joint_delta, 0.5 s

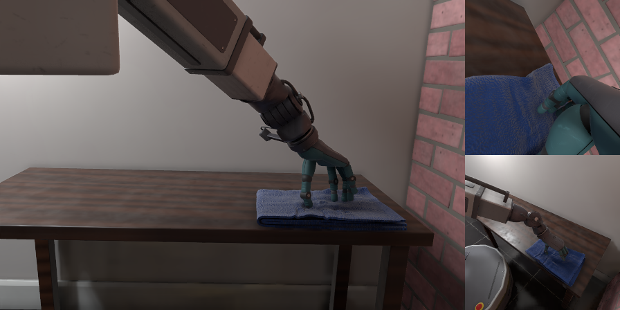R joints -7 59 82 -42 -32 47, 637 14 36, -2 -19 -98, 98 -22 2, 67, tips 15 2 122, 21 77 123, 4 91 123, -12 92 120, -28 91 103. Torso joints 499. Camera -34 -446 310, 64 74 -23, 76 -65 3

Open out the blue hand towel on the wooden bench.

R539555558521436554473t500517500i500497499m500483500r500483500l500487503
